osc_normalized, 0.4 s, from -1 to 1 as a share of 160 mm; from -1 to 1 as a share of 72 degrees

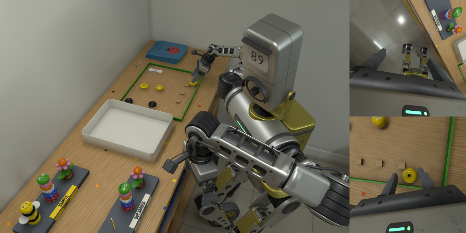R -1 -700 57, 47 -18 -87, -36 -93 0, 55. L 358 186 401, 0 0 -100, 0 -100 0, 110. Base. Camera 563 589 1069, -24 -69 -69, -95 33 1

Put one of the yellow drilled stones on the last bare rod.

[-0.002, 0.001, -0.024, 0.000, 0.000, 0.000, 0.01, 0.000, 0.000, 0.000, 0.000, 0.000, 0.000, -1.00, 0.000, 0.000, 0.000]
